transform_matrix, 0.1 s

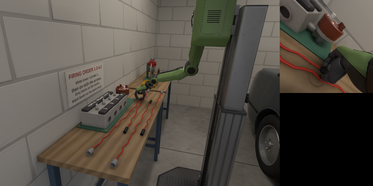R 476 -315 18, 7 -18 -98, 99 -9 8, 24, tips 13 27 124, 24 65 125, 6 65 125, -10 40 66. Base. Camera 149 983 516, 23 -92 -32, -97 -26 3
matrix: 0.104 0.992 0.066 0.476 0.980 -0.091 -0.175 -0.315 -0.168 0.083 -0.982 0.018; gripper: 0.024; thumb: 0.013 0.027 0.124; index: 0.024 0.065 0.125; middle: 0.006 0.065 0.125; ring: -0.010 0.040 0.066
base: 0.000 0.000 0.000

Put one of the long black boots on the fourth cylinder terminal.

matrix: 0.104 0.992 0.067 0.475 0.981 -0.091 -0.173 -0.316 -0.166 0.083 -0.983 0.014; gripper: 0.023; thumb: 0.016 0.029 0.124; index: 0.024 0.064 0.125; middle: 0.006 0.063 0.125
